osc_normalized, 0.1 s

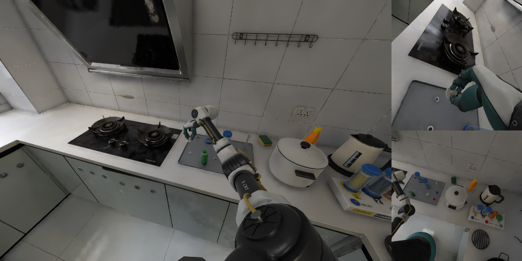R 553 -519 940, 0 0 -100, 97 23 0, 8, tips 15 34 124, 24 57 125, 6 56 125, -10 41 57, -22 41 51. Base. Head -45 34. Camera 72 -69 1465, 57 -59 -58, -71 -71 2

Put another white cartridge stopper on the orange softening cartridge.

[-0.003, 0.000, 0.141, 0.000, 0.000, 0.000, 1.00, 0.000, 0.000, 0.000, 0.000, 0.000, 0.000, 0.000, 0.000, 0.000, 0.000, 0.000, 0.000, 0.000, 0.000, 0.000, 0.000, 0.000, 0.000, 0.000, 0.000]
